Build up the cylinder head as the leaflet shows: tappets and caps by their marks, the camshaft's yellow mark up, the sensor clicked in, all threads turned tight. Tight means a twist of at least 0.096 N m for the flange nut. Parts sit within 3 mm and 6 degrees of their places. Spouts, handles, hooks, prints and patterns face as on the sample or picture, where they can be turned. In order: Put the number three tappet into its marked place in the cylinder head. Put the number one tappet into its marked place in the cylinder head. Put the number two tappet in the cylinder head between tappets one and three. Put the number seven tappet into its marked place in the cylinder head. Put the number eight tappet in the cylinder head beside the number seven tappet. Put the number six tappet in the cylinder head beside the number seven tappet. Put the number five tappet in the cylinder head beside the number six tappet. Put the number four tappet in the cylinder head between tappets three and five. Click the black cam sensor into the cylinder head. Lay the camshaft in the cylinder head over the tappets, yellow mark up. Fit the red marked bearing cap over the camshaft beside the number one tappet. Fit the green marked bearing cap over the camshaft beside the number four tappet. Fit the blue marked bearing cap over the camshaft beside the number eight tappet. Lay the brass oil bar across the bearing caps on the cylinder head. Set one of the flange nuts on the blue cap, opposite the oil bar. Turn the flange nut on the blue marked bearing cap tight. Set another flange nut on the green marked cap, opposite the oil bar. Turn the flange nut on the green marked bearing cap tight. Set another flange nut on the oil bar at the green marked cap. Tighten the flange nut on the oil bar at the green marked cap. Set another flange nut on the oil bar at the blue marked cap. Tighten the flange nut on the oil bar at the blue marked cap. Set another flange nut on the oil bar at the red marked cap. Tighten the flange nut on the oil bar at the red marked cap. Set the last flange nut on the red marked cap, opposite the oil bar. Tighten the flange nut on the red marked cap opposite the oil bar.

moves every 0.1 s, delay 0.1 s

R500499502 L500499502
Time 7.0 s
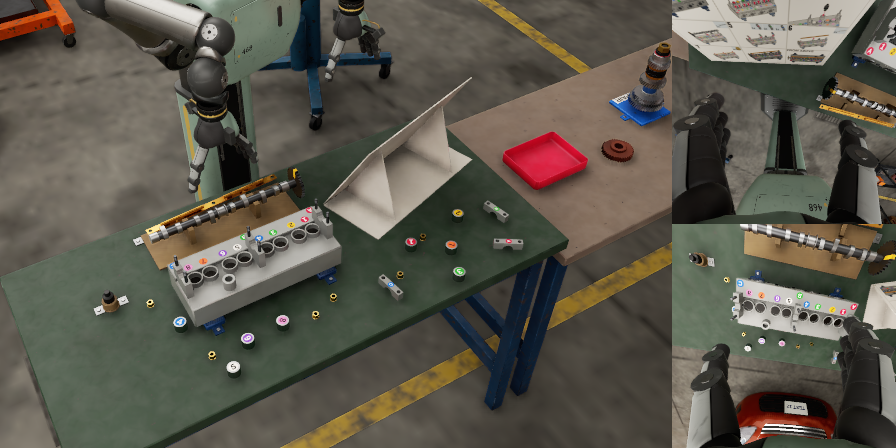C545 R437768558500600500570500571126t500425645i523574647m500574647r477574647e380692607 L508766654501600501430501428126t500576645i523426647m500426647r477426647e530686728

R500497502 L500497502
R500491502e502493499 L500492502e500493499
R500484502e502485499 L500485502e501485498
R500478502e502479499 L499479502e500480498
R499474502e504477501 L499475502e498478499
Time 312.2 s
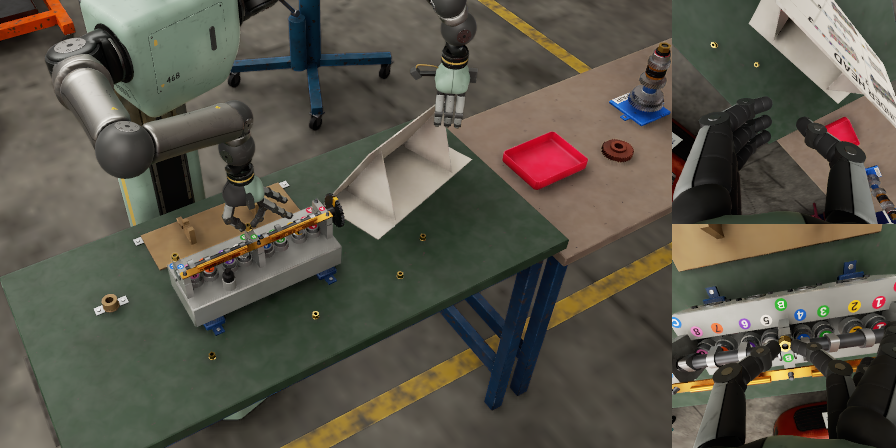C545 R447815561500600500594500534010t500487644i523604628m500515646r477597634e404714509 L565776614500600500514500599028t500524645i523478646m500478646r477477647e528691678

R500499500500532500500
hold
hold
hold
Rt500503499m500497499r500501499
R499499500500497500500t500499500m500499500r500501500
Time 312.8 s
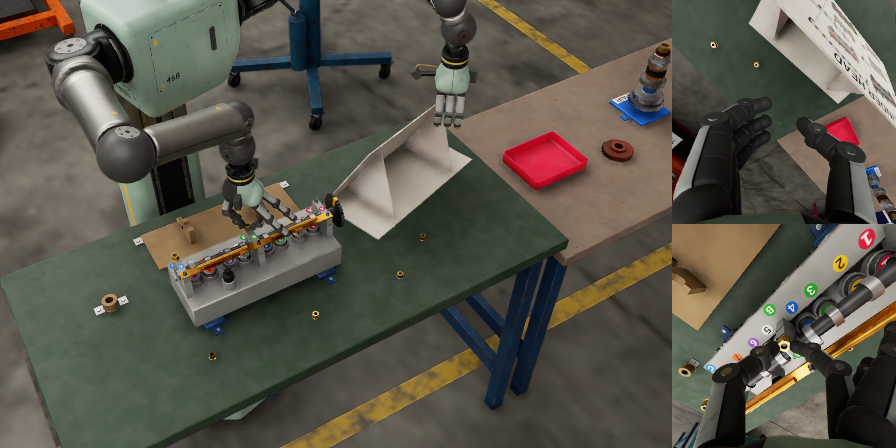C545 R447815561500600500599500486010t500486645i523604628m500514646r477597634e404716509 L565776614500600500514500599028t500524645i523478646m500478646r477477647e528691678

R499499500500494500500m500501500
R499500500500488499500m500501500r500501499
R499500500500470499500t500500499m500502500r500500501e504494503
R498499500500452499500t500499500m500502500r500501500
R498499500499444499500t500499500
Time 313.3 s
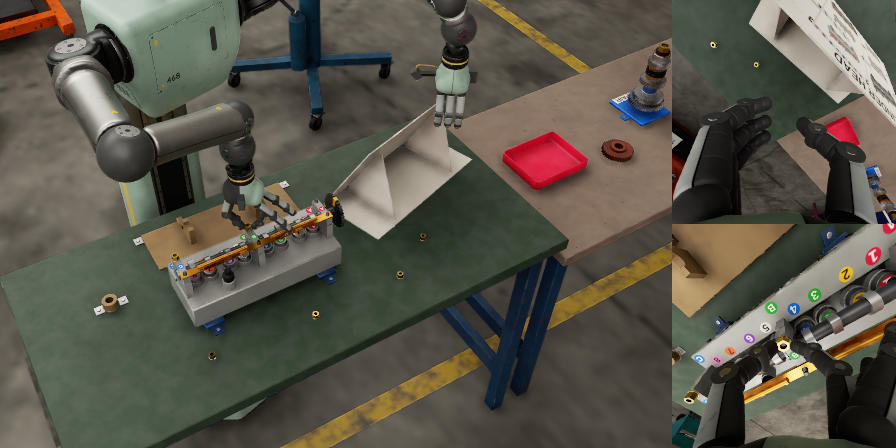C545 R447815561500600500599500510013t500484645i523604628m500515646r477597634e404714509 L565776614500600500514500599028t500524645i523478646m500478646r477477647e528691678

R498500501499442499500t500499500e506492505
R499500501499442500500
R499500500500442500500t500498500r500502498
R498500500500442499500i500499501m500501500r500504497e504492504
R498500499500442499500r500505496
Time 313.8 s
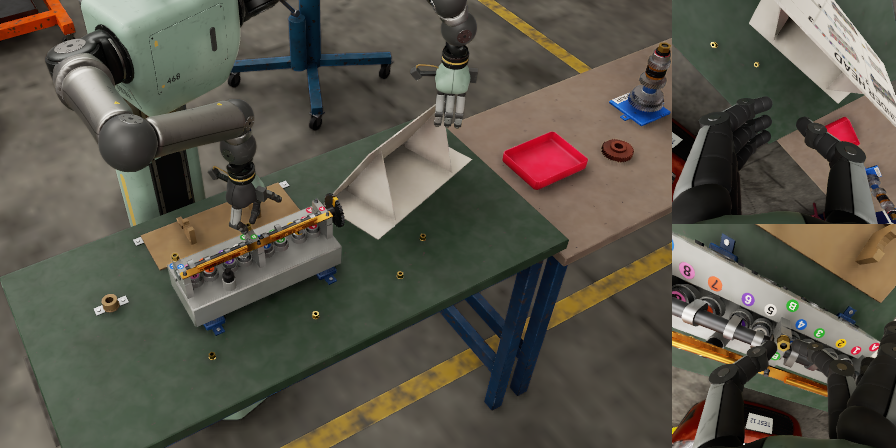C545 R447815561500600500538500592016t500482645i523604628m500516646r477597634e406710510 L565776614500600500514500599028t500524645i523478646m500478646r477477647e528692678

R498500500499442499500t500499500
R498500500499442499500e506492505
R498499501500441499500
R499499501500441499500e506489507
R498500500499442499500r500500499
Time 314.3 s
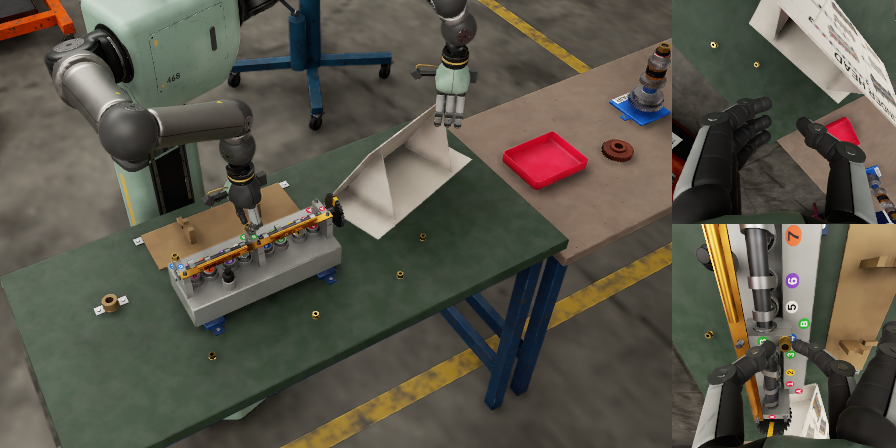C545 R447815561500600500435500576019t500481645i523603629m500517646r477602630e407705512 L565776614500600500514500599028t500524645i523478646m500478646r477477647e528691678

R498500500499443499500
R498500500500443499500m500501501r500501499
R498500500500442499500r500504496e506491507
R498500500499441499500r500504496
R499499501499442499500
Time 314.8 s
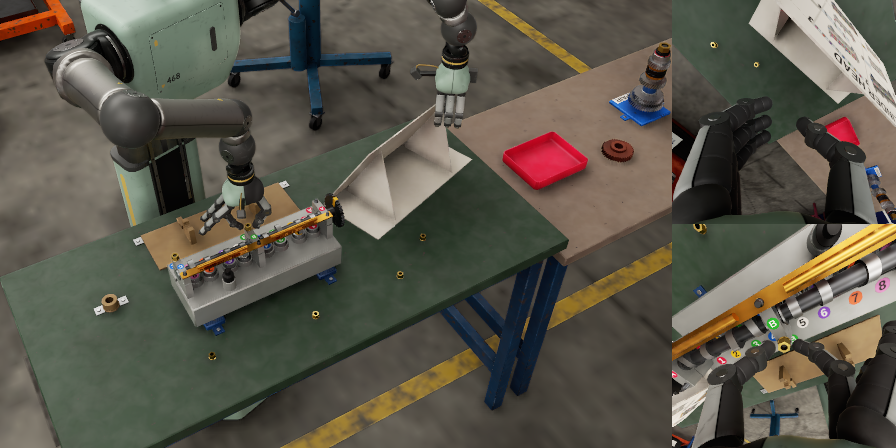C545 R447815561500600500403500477019t500481645i523603629m500518647r477600632e408699515 L565776614500600500514500599028t500524645i523478646m500478646r477477647e528691678

R498500501500443500500r500503498e506493507
R498500500500442500500r500502498
R498500500500442499500r500504497e506489509
R499499500500442499500r500502498
R498500500500441499500r500501499
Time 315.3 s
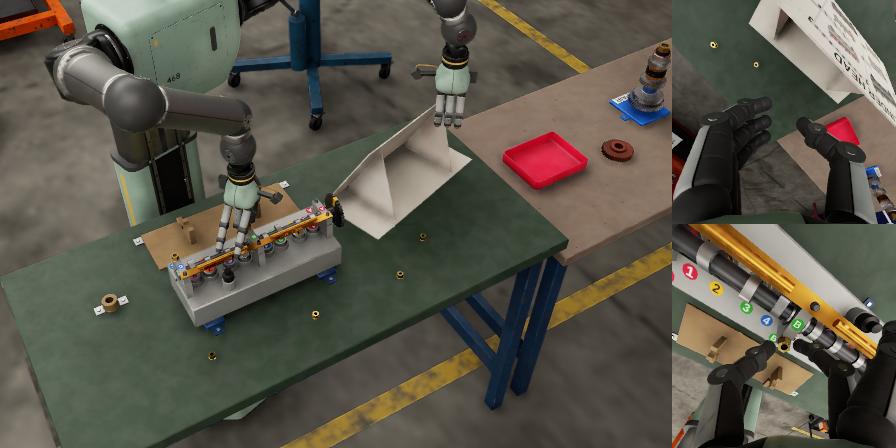C545 R447815561500600500476500403020t500481645i523603629m500518647r477602630e410694518 L565776614500600500514500599028t500524645i523478646m500478646r477477647e528692678

R498500500500447499500
R498500500500467499500r500502498
hold
R498500500500498500500
hold
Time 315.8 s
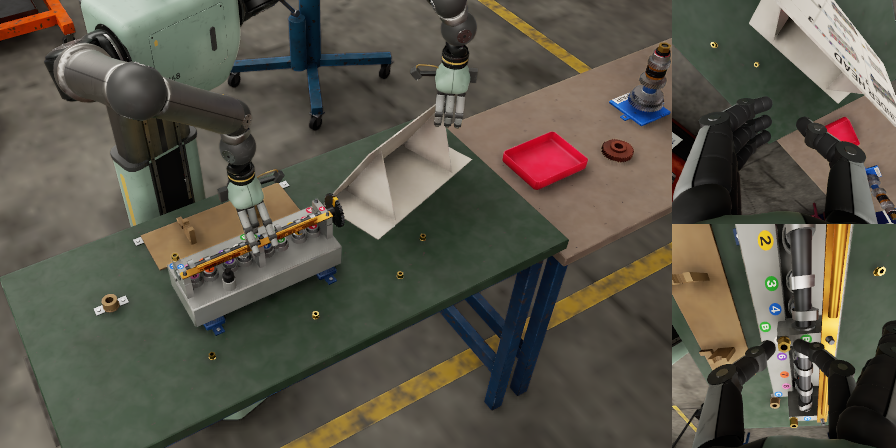C545 R447815561500600500548500412020t500481645i523603629m500518647r477601631e411690521 L565776614500600500514500599028t500524645i523478646m500478646r477477647e528692678

hold
Rt500504500i500501499m500498500r500502498
Rt500507499m500494498
hold
Rt500507498m500494498r500502498
Rt500507498m500494498
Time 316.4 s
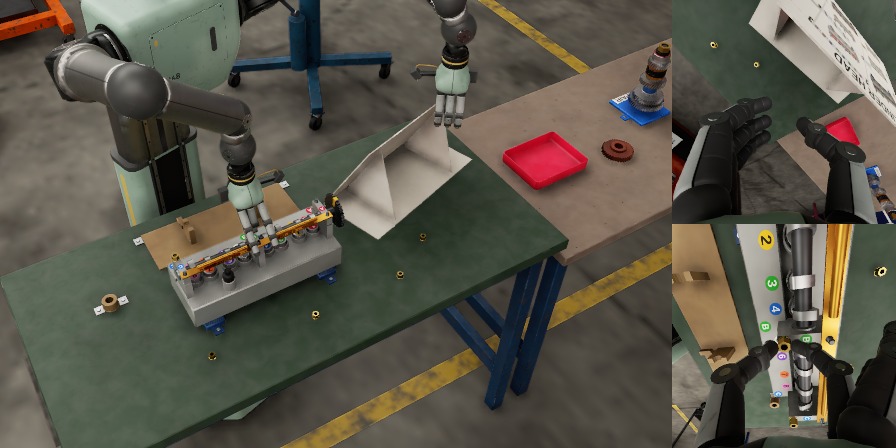C545 R447815561500600500548500412012t500485645i523603628m500515646r477600631e411690521 L565776614500600500514500599028t500524645i523478646m500478646r477477647e528692678

Rr500502498
Rr500502498
hold
Rr500502498
Rr500502498
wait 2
R499499499500523500500
R499499499500546500500e501507497
R498500499500554500500
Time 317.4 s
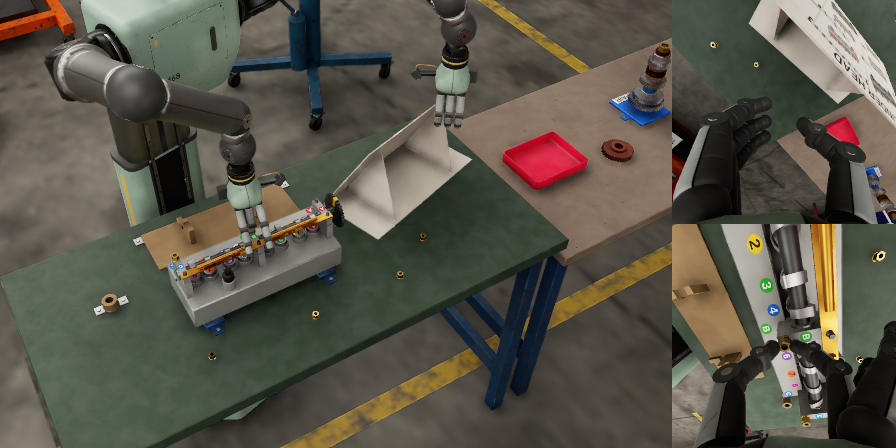C545 R447815561500600500527500404010t500486645i523604628m500514646r477598634e411691520 L565776614500600500514500599028t500524645i523478646m500478646r477477647e528692678

R498500499500555501500
R498500499500555501500
R498500499500554501500e500510496
R498500499500555500500
R498500499500556500500
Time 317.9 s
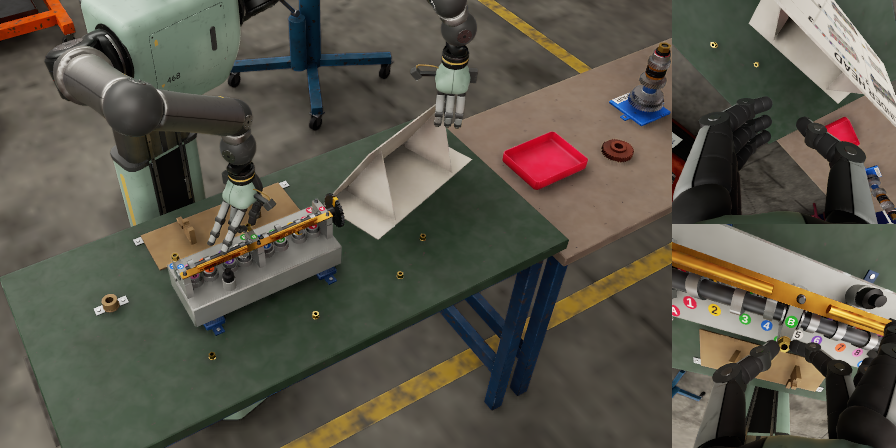C545 R447815561500600500431500427010t500486645i523604628m500514646r477598634e409696517 L565776614500600500514500599028t500524645i523478646m500478646r477477647e528692678

R498500499500555501500e501509497
R498500500501554501500
R498500500500554501500
R498500500500555501500e502510498
R498500500500554500500
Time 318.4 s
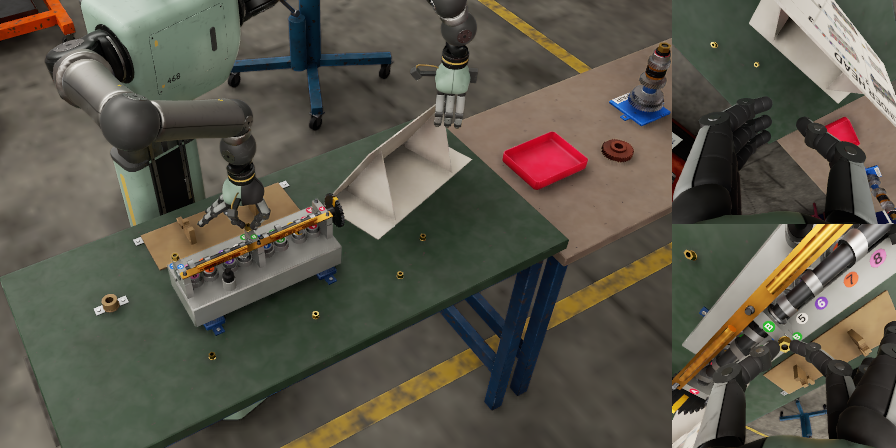C545 R447815561500600500402500522010t500486645i523604628m500514646r477598634e408701514 L565776614500600500514500599028t500524645i523478646m500478646r477477647e528692678

R498500500500554500500
R498500500501555501500e500509497
R498500500501555501500
R498499500500555500500
R498499500500554500500e501509499
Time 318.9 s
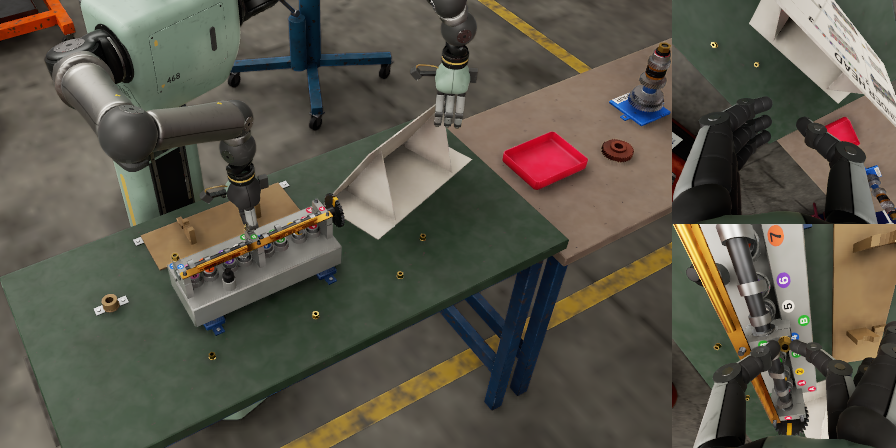C545 R447815561500600500469500595010t500487645i523604628m500514646r477598634e406706511 L565776614500600500514500599028t500524645i523478646m500478646r477477647e528691678

R499500500500554501500
R499500500501555501500
R499499500501555500500e500508499
R499499500500554500500
R499500500500554500500
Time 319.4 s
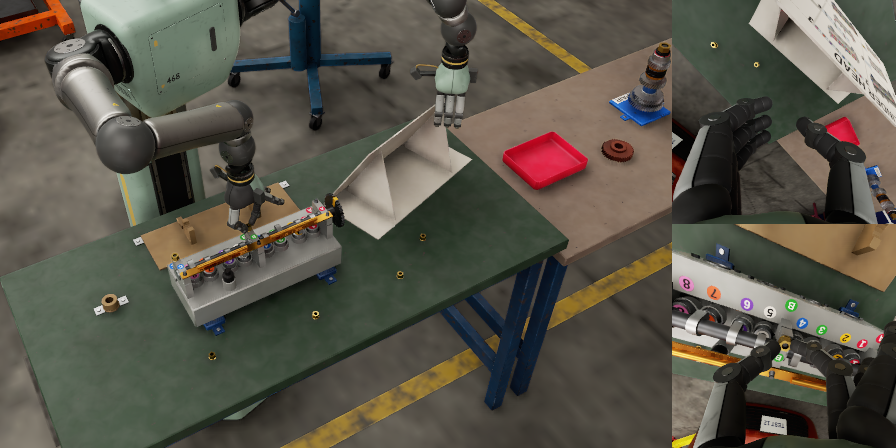C545 R447815561500600500566500575010t500487645i523604628m500515646r477598634e405711510 L565776614500600500514500599028t500524645i523478646m500478646r477477647e528692678

R499500500501554500500e501508500
R499499500501554501500
R499500500500551501500
R499500500500532500500
hold
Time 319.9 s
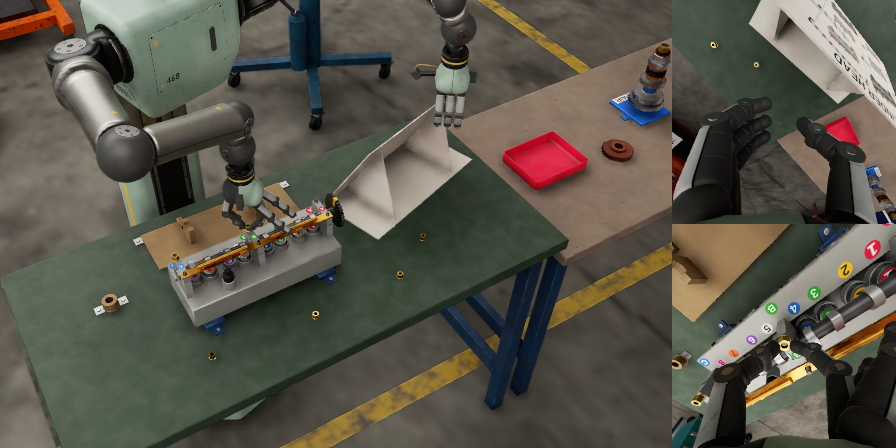C545 R447815561499600500599501489010t500486645i523604628m500514646r477598634e404715509 L565776614500600500514500599028t500524645i523478646m500478646r477477647e528692678

hold
R499500500500500500500
hold
hold
R499500500500497499500t500504499m500496499r500502499
R499500500500492499500t500501500m500499500r500501500
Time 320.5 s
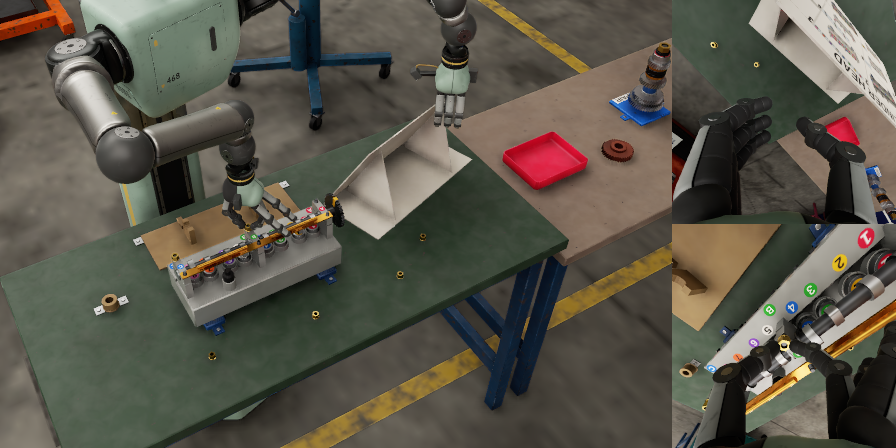C545 R447815561500600500599500485010t500486645i523604628m500514646r477598634e404716509 L565776614500600500514500599028t500524645i523478646m500478646r477477647e528692678

R499500500500474500500t500499500m500501500
R499500500500455500500e505492503
R499500500499447499500m500501500
R499500500499446499500t500499500m500501500
R498501501500446499500t500498499m500503500e504493503
